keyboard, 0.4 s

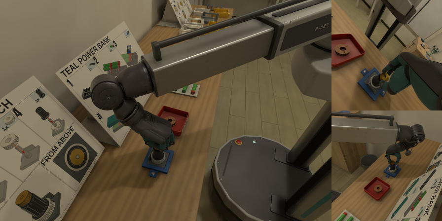R -16 474 365, 0 100 1, 100 0 -6, 21, tips 15 28 122, 24 65 123, 6 64 123, -8 32 78, -18 32 70. Camera 1358, 1 68 73, 100 -1 0

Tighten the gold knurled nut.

> f1 e5 x18 thumb 2 17 -7 index -2 -9 -2 middle -1 -9 -3 ring 0 -1 -5 little 1 -2 -7
